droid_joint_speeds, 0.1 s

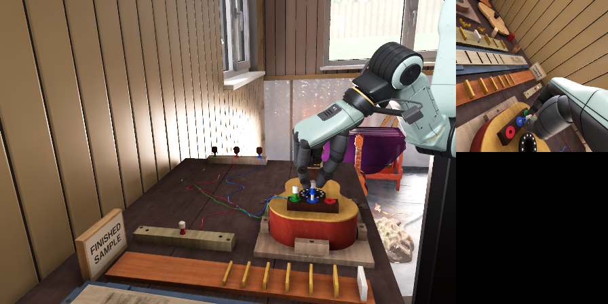R joints -10 5 125 -30 -96 16, 551 -14 144, -1 -22 -98, 93 -37 8, 0, tips 19 42 148, 22 69 150, 8 54 76, -13 51 68. Torso joints 710. Base. Camera 1000 447 397, -47 -84 -28, -87 50 -5

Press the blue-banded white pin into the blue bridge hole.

[0.00, -0.03, -0.04, 0.01, 0.06, 0.03, 1.00, 0.019, 0.026, -0.006, 0.004, -0.027, -0.007, 0.000, 0.000, 0.000, 0.000, 0.010, 0.001, 0.000, 0.000, 0.000, 0.00]
